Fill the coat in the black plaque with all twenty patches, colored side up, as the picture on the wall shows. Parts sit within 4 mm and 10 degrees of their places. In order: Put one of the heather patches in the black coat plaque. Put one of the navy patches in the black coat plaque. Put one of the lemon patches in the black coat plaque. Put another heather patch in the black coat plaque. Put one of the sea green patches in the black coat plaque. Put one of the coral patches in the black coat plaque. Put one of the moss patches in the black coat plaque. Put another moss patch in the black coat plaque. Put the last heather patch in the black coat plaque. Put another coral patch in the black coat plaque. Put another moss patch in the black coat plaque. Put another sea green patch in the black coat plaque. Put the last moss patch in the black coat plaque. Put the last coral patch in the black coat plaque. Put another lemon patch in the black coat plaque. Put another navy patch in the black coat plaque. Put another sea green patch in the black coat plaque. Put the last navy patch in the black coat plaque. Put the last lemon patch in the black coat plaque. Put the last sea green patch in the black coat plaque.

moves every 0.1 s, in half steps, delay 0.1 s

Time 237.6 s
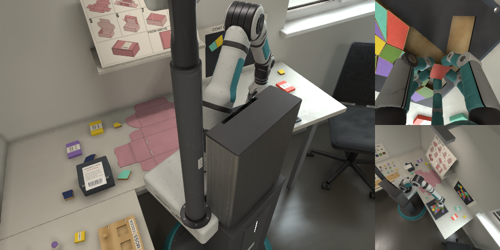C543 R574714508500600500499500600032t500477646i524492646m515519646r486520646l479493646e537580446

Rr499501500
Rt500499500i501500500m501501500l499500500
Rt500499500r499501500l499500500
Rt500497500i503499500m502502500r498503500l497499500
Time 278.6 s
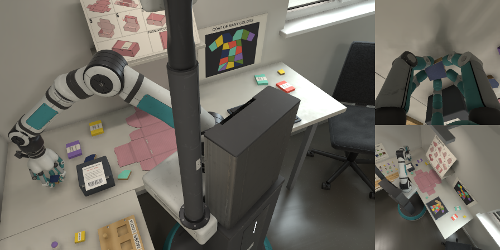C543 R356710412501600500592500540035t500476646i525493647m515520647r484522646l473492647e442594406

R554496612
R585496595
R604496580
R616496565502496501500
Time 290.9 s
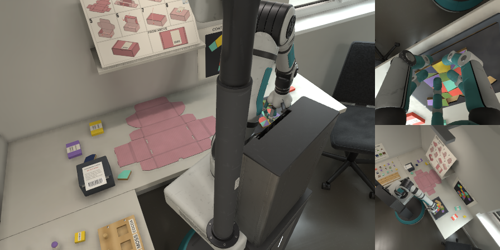C543 R595708477500600500448500585038t500473647i526492647m516522647r484522647l474492647e558572416

B468495500
B484497500
hold
hold
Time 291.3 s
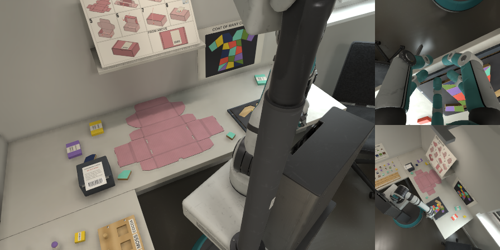C543 R605708470500600500448500585038t500473647i526492647m516522647r484522647l474492647e565572411

hold
hold
hold
hold
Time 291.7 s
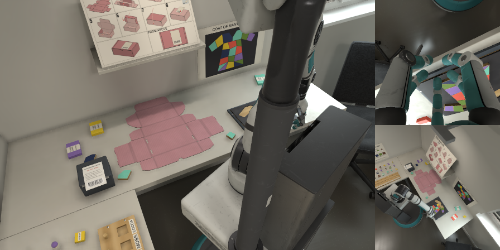C543 R604708470500600500447500585038t500473647i526492647m516522647r484522647l474492647e565572411

hold
R496498499
R486498498t500504500i496501500m498497500r502497500l504501500
R472500495499502502500t500507500i493502500m496494500r504494500l507502500
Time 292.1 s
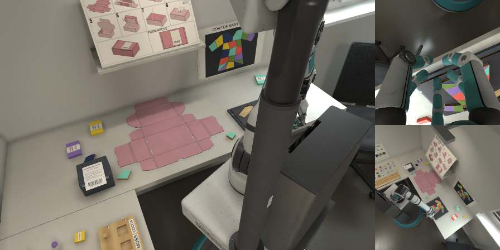C543 R603708470500600500447500585037t500474647i525492647m516522647r484521647l475492647e564572410

R450500492500502506500t500510500i490503500m494491500r506491500l510503500
R426500489499504508500t500511500i489503500m493490500r507490500l511504500
R398500484499506510500t500503499i496501498m497496498r503497498l504502498
R380500480500506513500t500504498i494502497m496495497r504495497l506502497
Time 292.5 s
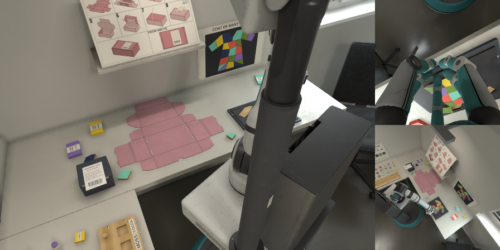C543 R587708468495600499450498587015t500485647i515495647m509513647r491512647l485495647e559570408

R375500476500506513500t500502500i497501500m498498500r502498500l502501500
R373500476498506514500t500501500i499500500m499499500r500499500l501500500
R373500476498506514500t500501499i498501499m499498499r501498499l502501499
R373498478499506515500t500500501i500500501m500500501r500499500l500500501
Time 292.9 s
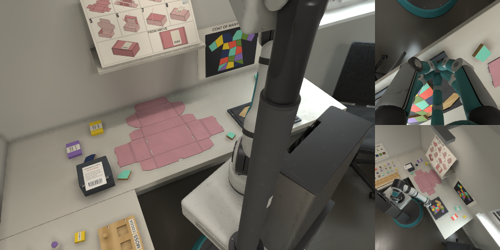C543 R560709463486599499455494589011t500486646i512496646m508511646r492511646l487496645e550567403

R372498479499506516500t500500501i500500501m500499500l500500501
R372500479497506516500t500502500i497501499m498498499r502498499l502501499
R372500479497506516500t500503498i495502498m497496498r503497498l504501498
R372500479499506515500t500501500i499500500m500501500r500501500l501500500
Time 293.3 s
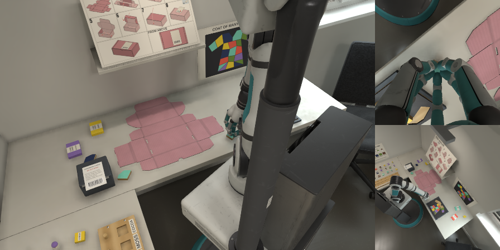C543 R532709458476597498459492591008t500487646i511496646m507510646r493510645l488496645e543565400

R374498480499506515500t500502499i497501499m498498499r502498499l503501499
R373498478497506516500t500502499i497501498
R373498476497506516500m498497498
R375500472497506516500t500502499
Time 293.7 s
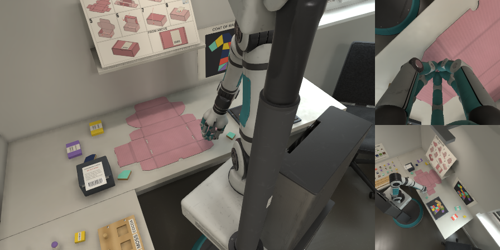C543 R504709453467594498464489593008t500488646i510497646m507510646r493509646l489496646e537565399

R376498466497506516500
R378498462497506516500
R379498458497506516500
R380498455497506516500
